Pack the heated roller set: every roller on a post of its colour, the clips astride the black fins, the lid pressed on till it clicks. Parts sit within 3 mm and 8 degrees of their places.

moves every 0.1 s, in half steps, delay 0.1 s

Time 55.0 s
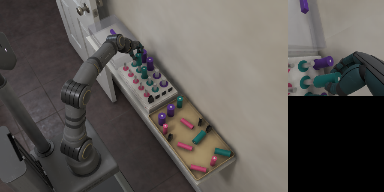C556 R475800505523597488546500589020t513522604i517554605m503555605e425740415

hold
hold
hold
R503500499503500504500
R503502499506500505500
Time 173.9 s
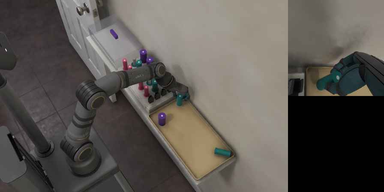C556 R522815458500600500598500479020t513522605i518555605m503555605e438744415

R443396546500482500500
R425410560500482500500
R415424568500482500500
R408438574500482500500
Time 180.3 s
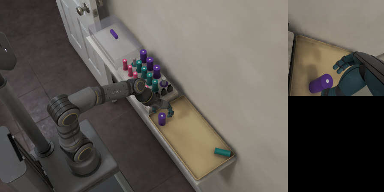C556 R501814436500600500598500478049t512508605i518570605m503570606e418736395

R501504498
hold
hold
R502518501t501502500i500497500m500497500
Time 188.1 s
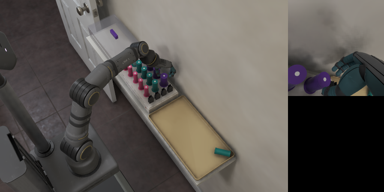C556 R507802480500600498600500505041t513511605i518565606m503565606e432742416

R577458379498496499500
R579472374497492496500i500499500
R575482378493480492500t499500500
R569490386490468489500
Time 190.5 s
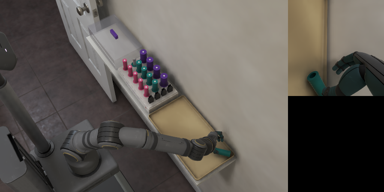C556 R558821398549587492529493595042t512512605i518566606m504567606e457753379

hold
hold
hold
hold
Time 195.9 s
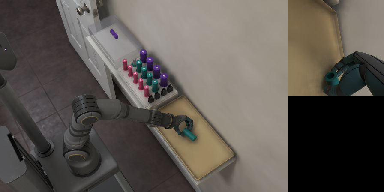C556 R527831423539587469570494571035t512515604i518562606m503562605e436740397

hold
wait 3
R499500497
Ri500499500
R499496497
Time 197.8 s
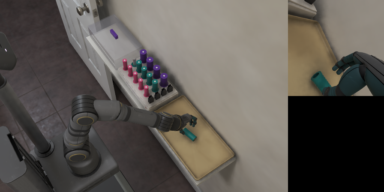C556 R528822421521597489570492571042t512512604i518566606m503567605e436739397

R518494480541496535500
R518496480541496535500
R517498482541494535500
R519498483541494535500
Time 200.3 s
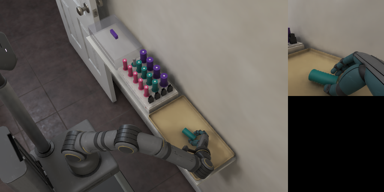C556 R535830414458570557571486569026t513519604i518556606m504559605e470767383

Rt500499500i500498500m500495500
Rm500495500
Rt500502500i500495499m500499500
Rt500509498i499492498m500499499
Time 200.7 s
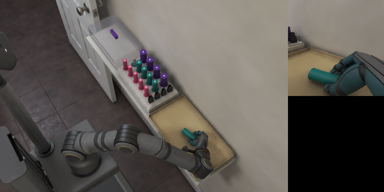C556 R534831415458570557571486569023t513518605i518554606m504554606e470767383

Rt501515497i499490497m500498498
Rt501517496i499488496m500496498
hold
R500496500501498498500
R499474502499496493500
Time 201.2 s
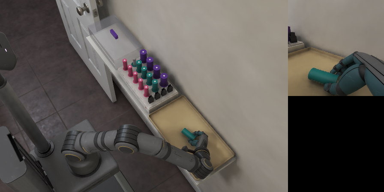C556 R534831415458570557571486569021t513520605i518553606m503554605e470767383

R498444508496492485500
R492408523492486474500
R486386540489482466500
R477380564487478461500
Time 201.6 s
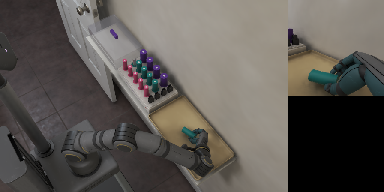C556 R534825415460574555567483572021t512520605i518553606m503554605e468764384

R470384583486476458500
R461398601485476457500
R454410613485476457500
R448424621485476457500
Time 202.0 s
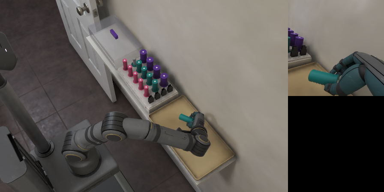C556 R531810424470583547556476579021t512520605i518553606m503554605e458752389

R443436626485476456500
R440446629485476456500
R435454629485476456500
R431462629485476456500
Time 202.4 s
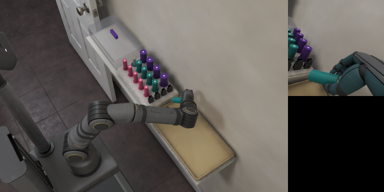C556 R523797445487593535537471588021t512520605i518553606m503554605e446744395

R427468627485476456500
R422474625485476456500
R418478623485476456500
R415484621485476456500
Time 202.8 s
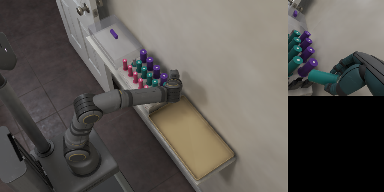C556 R512792464506596527519472594021t512520605i518553606m503554605e436740399

R411488619485476456500
R407492618485476457500
R402496615485476457500
R399500612485476456500
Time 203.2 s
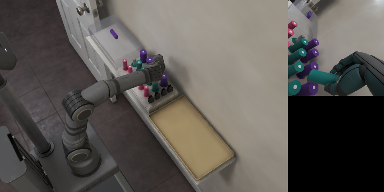C556 R499790482525594522500478597021t512520605i518553606m503554605e428738401

R397504611485476456500
R394508607485476456500
R394514605485476456500
R400524595488476459500
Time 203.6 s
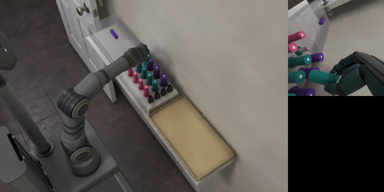C556 R484791499544588518484488598021t512520605i518553606m503554605e425737403

R411534582489478462500
R439544555
R465548532496490485500
R486538511
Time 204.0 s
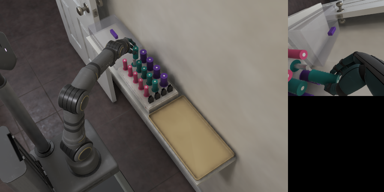C556 R471795512559579518471499596021t512520605i518553606m503554605e424738408

hold
hold
hold
R503500499
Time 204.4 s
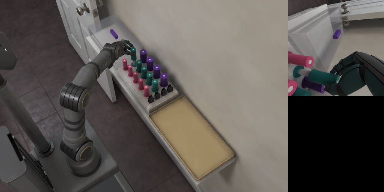C556 R469800514561577519469500595021t512520605i518553606m503554605e425739410

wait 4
R504498497
hold
hold
R503500499
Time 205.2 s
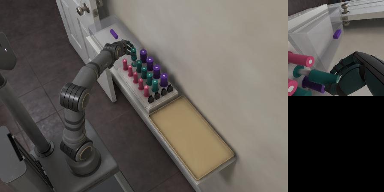C556 R469800514560577519469500595021t512520605i518553606m503554605e425739410

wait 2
R502500501501500498500
R499500502504500495500
R499504502506500496500
R497508501
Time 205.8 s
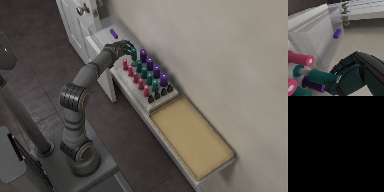C556 R469800514561577520469500595021t512520605i518553606m503554605e425739410

R500512500
R500514500
R501514498
R501514498
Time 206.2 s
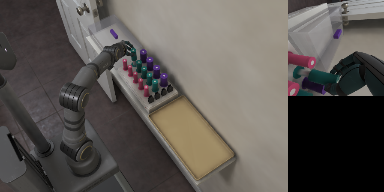C556 R469801514562576521469498595021t512520605i518553606m503554605e424739410

R501516498
R503516499
R503516499
R503514499
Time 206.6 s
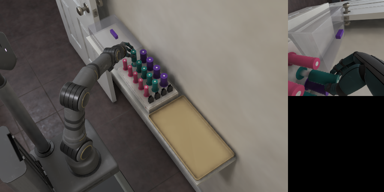C556 R469804514562576521469498595021t512520605i518553606m503554605e425739411

R501514498
R501514498
R500516500
R503516499
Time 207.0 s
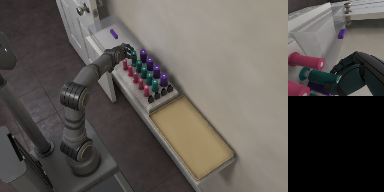C556 R469806514562576521469498595021t512520605i518553606m503554605e425739412

R503516499
R501516498t503516496m500497499
R501516498
R501516498
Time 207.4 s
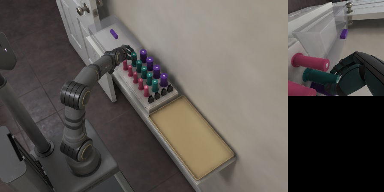C556 R469809514562576521469498595021t513520605i518553606m503554605e425740413

R500514500
R503510499
hold
hold
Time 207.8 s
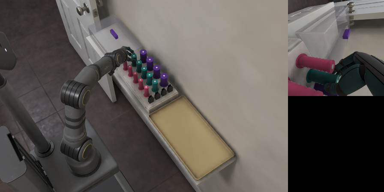C556 R469811514562576521469498595021t513520605i518553606m503554605e425740414

hold
Rt501513497i499491497m500498499
R504498497t500505499i500496499m500499500
R504496495t500499500i500501500m500501500
R501490494i500501500m500501500
R493470490t500498500i500502500m500502500
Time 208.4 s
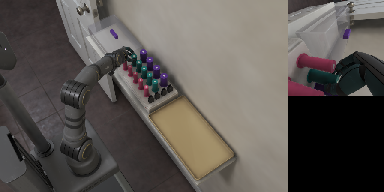C556 R469811514562576521469498595022t513519605i518554606m503554605e425740414

R484450486499500502500t500498500i500502500m500502500
R478446481493496514500t500495500i500505500m500505500
R470454479487492527500t500491500i500512499m500511500
R465466479482486538500t500487500i500516499m500515500
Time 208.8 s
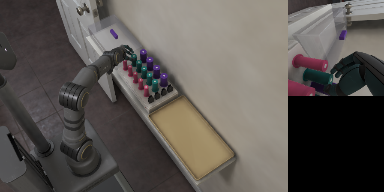C556 R467806512561577521469499595028t513517605i518557606m503558605e424739410

R460472481480482543500t500484500i500518499m500517500
R461476484480480548500t500482500i500518500m500517500
R467478487480480548500i500511500m500514500
R479480497479482550500t500494499i500507499
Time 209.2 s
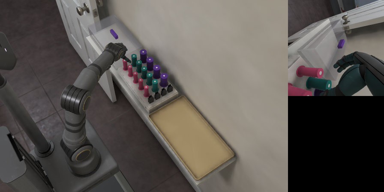C556 R461802509543589516463502593065t513499605i518578606m503577606e427738408

R497484507478482547500e556526542
R517486519479482545500i500502500e572542558
R535490530480484542500
R540496532484486534500
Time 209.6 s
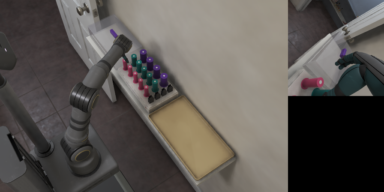C556 R458799509518598508453501588079t513493604i518585605m503585606e434742413

R540500528487490527500
R527502517
hold
hold
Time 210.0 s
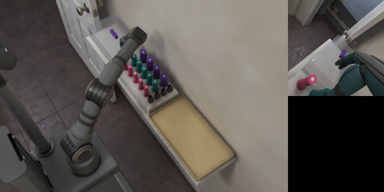C556 R463799513502600501448500585079t513493604i518585606m503585606e445751422

hold
hold
hold
B500504500
B501514500
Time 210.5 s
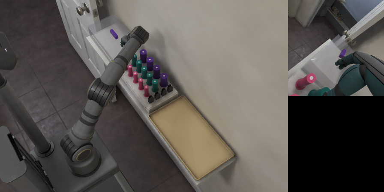C556 R464799514500600500447500585079t513493604i518585606m503585606e445752423

B503529500
B505543500
B507554500
B507560500
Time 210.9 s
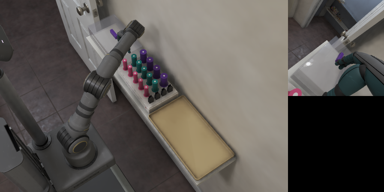C556 R458799526500600501447500585079t513493604i518585606m503585606e441751432

B507561501
B506557501
B506549500
R504498497 B504538500
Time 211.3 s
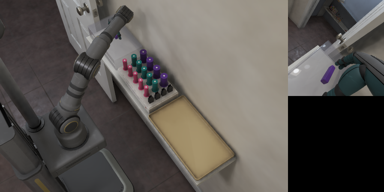C556 R447799546500600500447500585079t513493604i518585606m503585606e429751454

B503523500
hold
hold
hold
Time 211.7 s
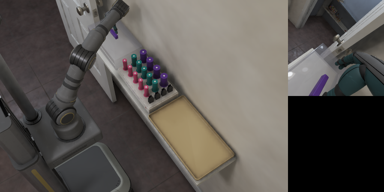C556 R443799555500600500447500585079t513493604i518585606m503585606e424751464

hold
hold
hold
hold
R503516499t500506501i500497500m500496500
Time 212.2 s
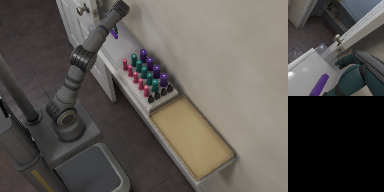C556 R443799555500600500447500585079t513493604i518585606m503585606e425752464

R502536501500498500500
R504554502t500505500i500497500m500496500
R502562501t500503500i500497500m500496500
R503558499t500503500i500496500m500496500
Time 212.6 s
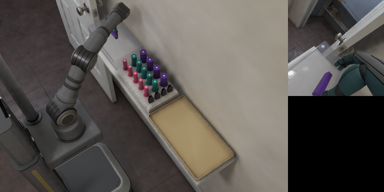C556 R443804555500600500447500585069t513499605i518582606m503581606e425752464

R501548498t500504500m500496500
R501530498i500497500m500495500
Rt500503500i500497500m500495500
Rt500503500i500497500m500495500
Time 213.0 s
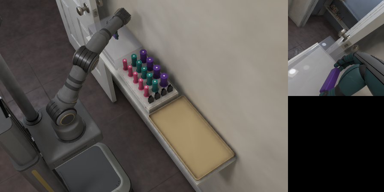C556 R443811555500600500447500585062t513502605i518578606m503577606e427753464

Rt500498500i500497500m500495500
Ri500497500m500500499
Ri500497500
Ri500497500m500501500
Rt500499500i500501500
Rt500507500i500497500m500497500
Rt500515500i500492499m500494499
Rt501521499i499487499m500492499
hold
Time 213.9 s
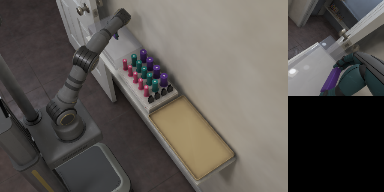C556 R443812555500600500447500585055t513504605i518572605m503572605e427753465

Rt501521498i499486499m500491499
Ri500486499
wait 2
R503478499
R503456499499498502500
R502424501
R501400498
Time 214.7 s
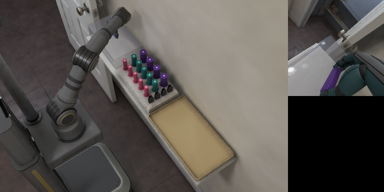C556 R443809555500600500446500584055t513504605i518571605m503572605e427753465

R503384495500500500500
R509380486
R520388467
R532404446
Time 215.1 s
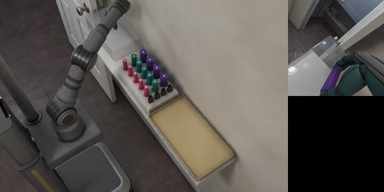C556 R444792555500600500446500584055t513504605i518571605m503572605e425753465

R546430425
R556456409
R563480399
R564490395
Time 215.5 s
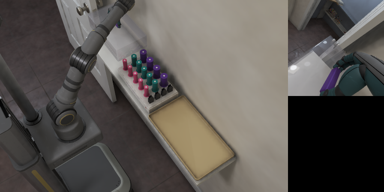C556 R451782544500600500446500584055t513504605i518571605m503572605e425750461

R565496394
R565498394
R565498394
R565498394
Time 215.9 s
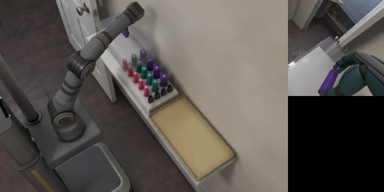C556 R461781528500600500446500584055t513504605i518571605m503572605e425746452

R565496394
R565498394
R565498394
R565498394
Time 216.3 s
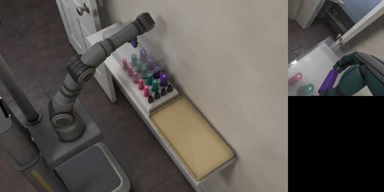C556 R469781514500600500446500584055t513504605i518571605m503572605e425745446

R563498399
R558498405
R552498418
R540498433
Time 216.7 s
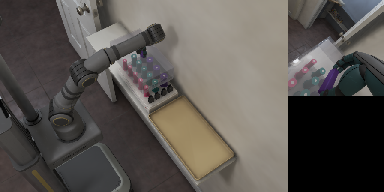C556 R479781499500600500446500584055t513504605i518571605m503572605e428746442

R527498455
hold
hold
hold
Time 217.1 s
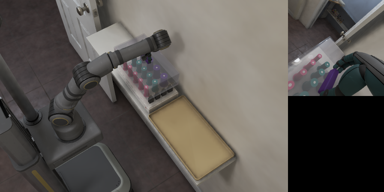C556 R485781490500600500446500584054t513504605i518571605m503572605e431747440

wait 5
R498498499
hold
hold
hold
hold
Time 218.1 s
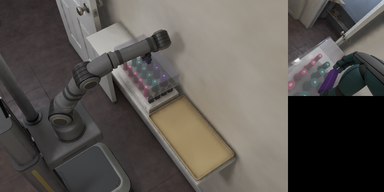C556 R485782490500600500446500584054t513504605i518571605m503572605e431747440

R498522499503500495500
R498546499507500490500
R498566499t500521498m501492499
R498572499
R500566500
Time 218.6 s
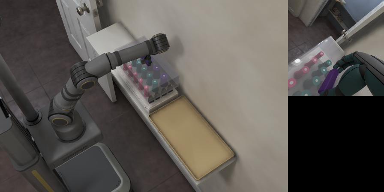C556 R484787490503600502446500584055t513504605i518571605m503572605e428746438

R500554500
R501534498
hold
hold
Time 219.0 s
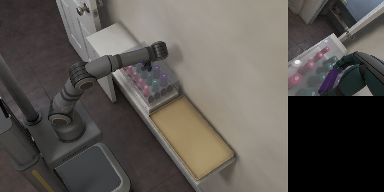C556 R484796490504600503446500584055t513504605i518571605m504572605e428745438

hold
hold
R498500499501502498500
R498502499502502496500
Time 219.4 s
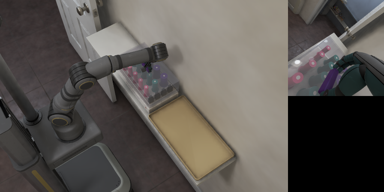C556 R485797490504600503446500584055t513504605i518571605m504572605e428745438

R499506497
R499508497
R499510497
R500510500
